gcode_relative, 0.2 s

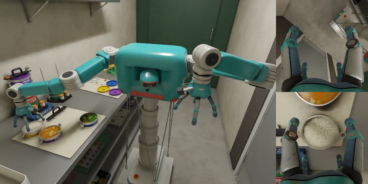R 461 -622 84, 0 -1 -100, 70 -71 0, 126, tips 0 -73 123, 73 0 123, 0 72 123, -73 0 123. L 409 278 340, 0 0 -100, 0 -100 0, 126, tips 0 73 123, 73 0 123, 0 -73 123, -73 0 123. Base. Camera 961 236 696, -83 -29 -47, -33 95 0

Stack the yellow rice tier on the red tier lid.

T1 G91 G1 X-4.7 Y1.3 Z-19.4
